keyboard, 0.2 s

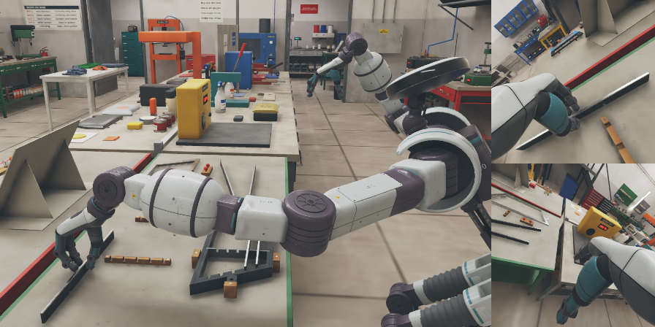R 362 294 1923, 0 100 0, -91 0 42, 119, tips 21 -14 152, 30 130 154, 6 130 155. L -412 577 952, 0 100 0, 100 0 -8, 15, tips 21 -40 153, 34 -76 155, 9 -76 154. Base. Camera 1489, 0 31 95, 100 0 0

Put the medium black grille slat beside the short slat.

L> f2 x1
